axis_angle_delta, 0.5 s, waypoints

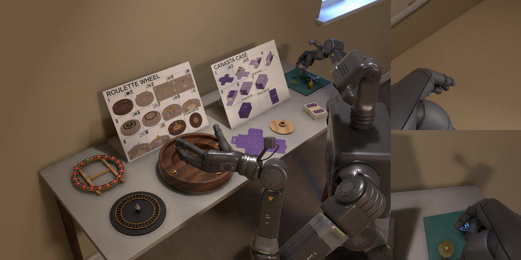R 170 -851 889, 43 12 -90, 30 -95 2, 32, tips 15 14 125, 15 79 125, 6 44 74, -10 40 66, -21 39 59. L 484 197 1194, 69 -71 14, -72 -70 3, 96, tips 15 12 123, 21 -106 124, 4 -106 125, -13 -107 122, -28 -104 102. Base. Camera 326 994 1824, 16 -78 -60, -98 -21 1

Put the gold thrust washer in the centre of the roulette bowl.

right position: -1.8 -2.5 -5.1; rotation: 0.57 -0.32 -0.75 2.7; gripper: 3.2; thumb: 0.0 0.0 0.0; index: 0.0 0.0 0.0; middle: 0.0 0.0 0.0; ring: 0.0 0.0 0.0; little: 0.0 0.0 0.0
left position: 0.0 0.0 0.0; rotation: -0.97 -0.25 -0.01 0.1
base: 0.0 0.0 0.0
